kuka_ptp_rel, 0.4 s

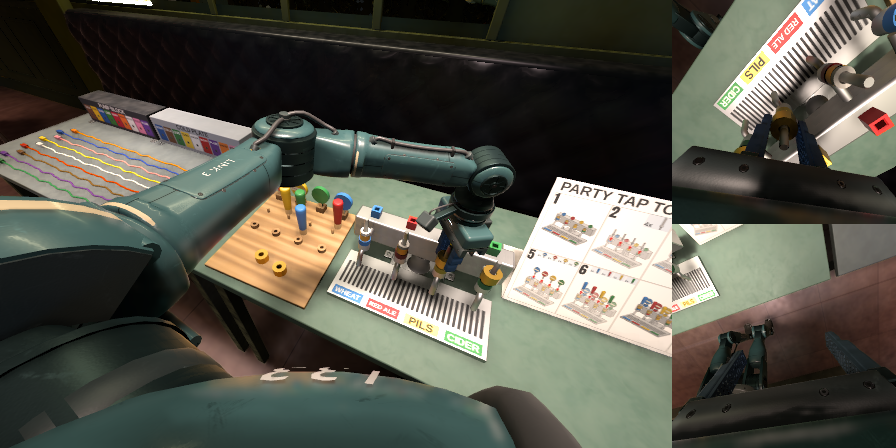R joints 9 111 12 121 -61 97 -147, 309 -368 384, 0 0 -100, 0 -100 0, 110. L joints 82 14 -93 76 84 -84 -169, 508 29 147, 0 0 -100, 78 62 0, 34. Torso joints 437. Base. Head 32 45. Camera 99 42 587, 60 37 -71, 52 -85 0

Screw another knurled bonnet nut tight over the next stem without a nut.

R: PTP_REL {A1 0.07, A2 -0.10, A3 -0.09, A4 -0.05, A5 -0.08, A6 0.06, A7 -0.07}
L: PTP_REL {A1 -0.01, A2 -0.10, A3 -0.01, A4 0.06, A5 -0.03, A6 -0.09, A7 0.12}
L: GRIP(47.4)
